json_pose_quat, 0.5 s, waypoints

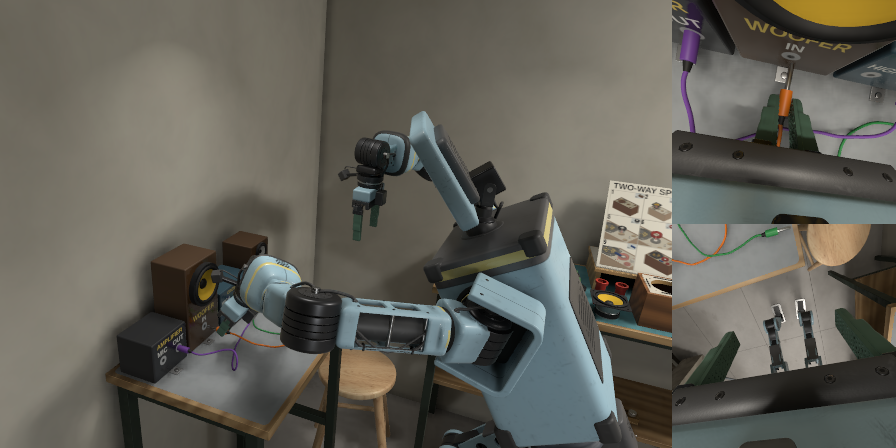R 430 -47 271, 0 0 -100, 0 -100 0, 110. L 666 261 54, 51 1 -86, 5 -100 1, 13. Camera 16 1095 742, 38 -86 -36, -90 -42 6
{"right": {"position": [0.430, -0.047, 0.271], "rotation": [0.000, -1.000, 0.000, 0.000], "gripper": 0.110}, "left": {"position": [0.666, 0.261, 0.054], "rotation": [0.001, -0.964, -0.024, -0.264], "gripper": 0.013}}

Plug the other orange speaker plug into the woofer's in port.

{"left": {"position": [0.682, 0.264, 0.054], "rotation": [0.004, -0.964, -0.023, -0.266], "gripper": 0.000}}
